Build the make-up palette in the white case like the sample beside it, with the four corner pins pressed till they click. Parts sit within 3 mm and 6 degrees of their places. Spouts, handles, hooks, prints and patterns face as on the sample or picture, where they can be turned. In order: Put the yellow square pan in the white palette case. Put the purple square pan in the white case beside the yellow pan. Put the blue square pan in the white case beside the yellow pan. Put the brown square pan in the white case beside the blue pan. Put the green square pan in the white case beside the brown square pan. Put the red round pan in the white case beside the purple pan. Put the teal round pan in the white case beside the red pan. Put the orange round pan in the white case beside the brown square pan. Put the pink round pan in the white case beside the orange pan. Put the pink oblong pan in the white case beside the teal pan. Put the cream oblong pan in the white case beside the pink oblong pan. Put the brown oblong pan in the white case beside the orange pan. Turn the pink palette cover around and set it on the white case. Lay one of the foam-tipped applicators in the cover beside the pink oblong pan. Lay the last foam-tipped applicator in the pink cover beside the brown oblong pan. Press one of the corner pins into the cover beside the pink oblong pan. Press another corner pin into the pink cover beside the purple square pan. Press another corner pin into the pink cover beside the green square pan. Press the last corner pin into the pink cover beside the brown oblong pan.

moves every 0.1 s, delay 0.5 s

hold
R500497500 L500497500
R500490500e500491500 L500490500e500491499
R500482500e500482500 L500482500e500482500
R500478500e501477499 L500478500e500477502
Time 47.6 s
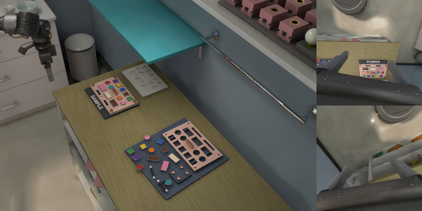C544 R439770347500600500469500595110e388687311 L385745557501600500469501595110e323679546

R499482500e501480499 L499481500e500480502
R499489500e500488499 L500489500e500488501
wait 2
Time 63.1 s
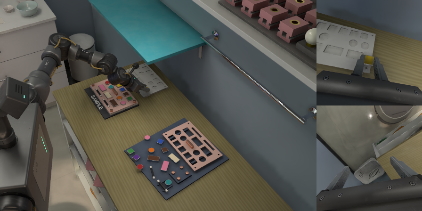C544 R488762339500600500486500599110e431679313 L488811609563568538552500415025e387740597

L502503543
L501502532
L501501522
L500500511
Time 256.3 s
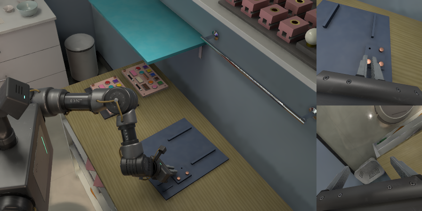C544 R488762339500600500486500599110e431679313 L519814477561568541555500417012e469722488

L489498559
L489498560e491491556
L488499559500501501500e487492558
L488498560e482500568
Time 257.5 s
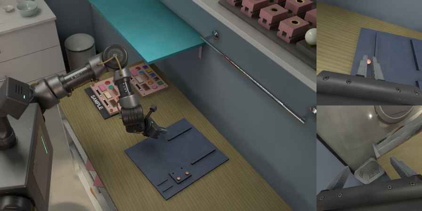C544 R488762339500600500486500599110e431679313 L510809529561569540554500416012e458716546

L489498559500501500500e438518537
L488498559e440520531
L488498560e445515523
L488499559e453510516
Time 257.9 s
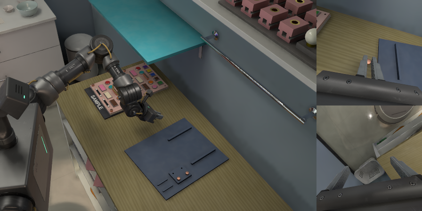C544 R488762339500600500486500599110e431679312 L505809556561568539554500416012e437727574

L489498558500501500500
L489499559
L489498559
L488499560
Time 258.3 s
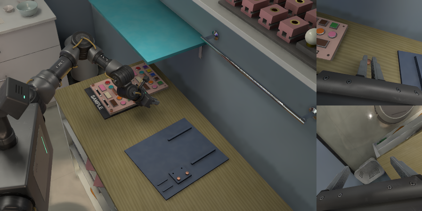C544 R488762339500600500486500599110e431679313 L501808580562568539554500416012e413733590

L488499559
L488499559
L489499559500501500500
L488500559e501500499
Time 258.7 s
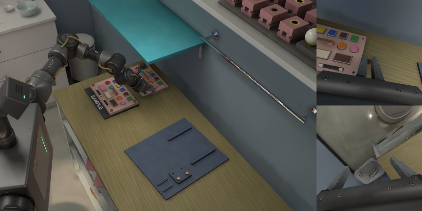C544 R488762339500600500486500599110e431679313 L496808604562569538553500415012e397737595

L488501559e509500499
L489502559501500499500e515501498
L489504555
L491505549
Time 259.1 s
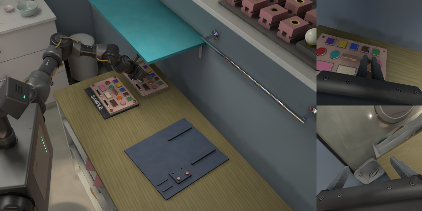C544 R488762339500600500486500599110e431679313 L492807628562569538553500415012e389740597

L493506539
L495508527
L497507516500500500500
hold
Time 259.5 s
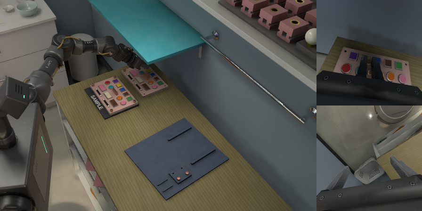C544 R488762339500600500486500599110e431679313 L488808651562569537552500414012e392740596

hold
hold
hold
L499502500501500500500
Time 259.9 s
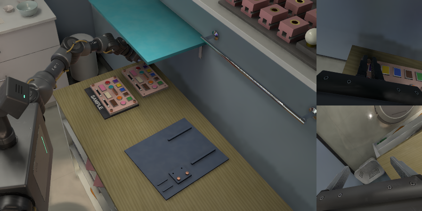C544 R488762339500600500486500599110e431679313 L485810668563568537551500414012e402744594

L499504500
L500506500
L500506500
L500508500
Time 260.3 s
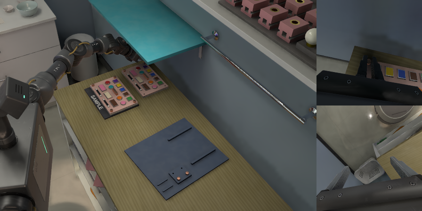C544 R488762339500600500486500599110e431679313 L484811669563568537551500414012e404746594

L500508500
L500508500500500501500
L501510501
L502512501
